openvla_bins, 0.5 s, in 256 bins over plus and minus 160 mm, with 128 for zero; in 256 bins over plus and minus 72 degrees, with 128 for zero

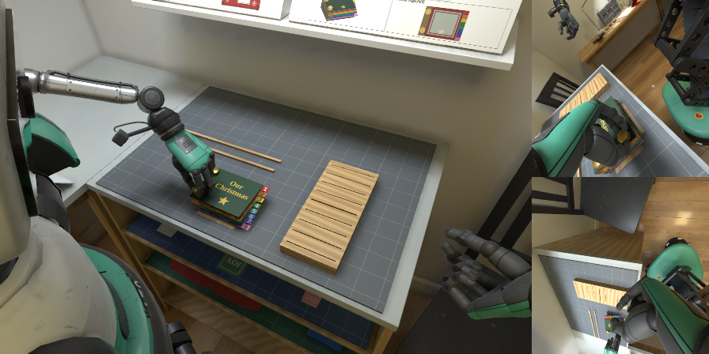R 262 93 492, -42 -53 74, 14 76 63, 6, tips 15 32 124, 15 63 126, 7 44 74, -10 40 66, -21 39 60. L -163 25 828, 5 70 71, -78 -42 46, 16, tips 16 -32 124, 24 -62 125, 6 -63 124, -10 -40 64, -21 -39 58. Base. Camera 667, -6 -70 -71

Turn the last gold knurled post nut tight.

128 128 128 128 128 128 17 128 128 128 128 128 128 128 128 128 128 128 128 128 128 128 129 128 128 133 202 203 1 128 127 127 128 129 127 128 130 128 128 128 126 128 127 125 128 128 128
